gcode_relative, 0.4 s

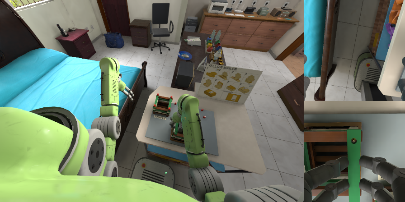R 398 -68 143, 0 0 -100, -4 100 0, 11, tips 18 -14 146, 18 14 146, -18 13 146, -18 -14 146. L 471 347 214, 0 0 -100, 18 -98 0, 126, tips 18 74 147, 18 -74 147, -18 -74 147, -18 74 147. Base. Camera 103 21 780, 56 16 -81, 27 -96 0

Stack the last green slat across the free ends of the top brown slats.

T1 G91 G1 X-0.2 Y0.1 Z-17.7 A0.0 B0.0 C0.0 S0.0
